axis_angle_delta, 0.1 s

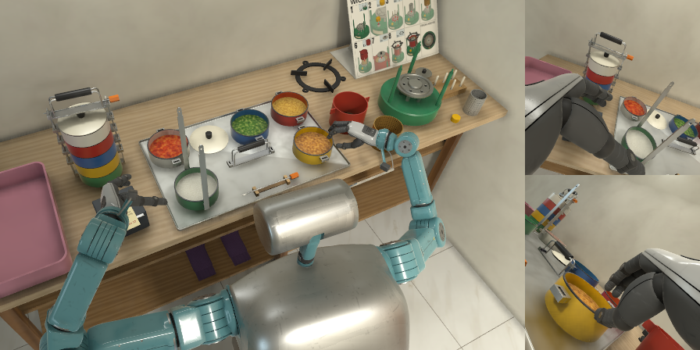R 643 -293 82, 48 50 -72, 50 52 69, 30, tips 15 25 124, 21 69 125, 4 69 125. L 436 317 305, 44 -72 -54, -82 -57 10, 96, tips 15 12 123, 21 -106 124, 4 -106 125. Base. Camera -237 293 1137, 59 -23 -77, -32 -95 4

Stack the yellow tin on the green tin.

right position: 0.0 0.0 -0.7; rotation: -0.48 0.78 -0.40 0.1; gripper: 3.0; thumb: 0.0 0.0 0.0; index: 0.0 0.0 0.0; middle: 0.0 0.0 0.0
